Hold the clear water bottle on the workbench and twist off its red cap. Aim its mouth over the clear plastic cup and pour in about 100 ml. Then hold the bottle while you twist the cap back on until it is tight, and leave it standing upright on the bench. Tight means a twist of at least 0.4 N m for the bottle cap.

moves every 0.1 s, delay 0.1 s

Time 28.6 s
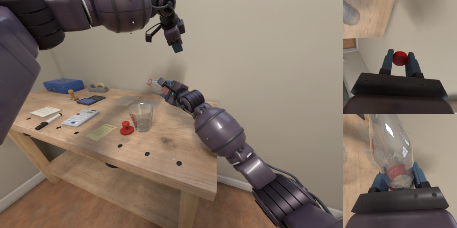C530 R491543383446500584542413527055e564581282 L507502404534571562497435576031e423488324

hold
hold
hold
hold
hold
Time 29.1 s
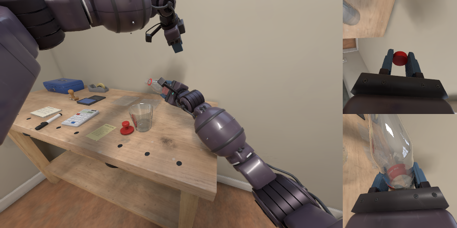C530 R491543383446500584542413527055e564581282 L507502404534571562497435576031e423488324

hold
hold
hold
hold
hold
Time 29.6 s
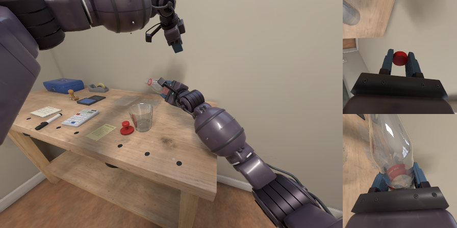C530 R491543383446500584542413527055e564581282 L507502404534571562497435576031e423488324

hold
hold
hold
hold
hold
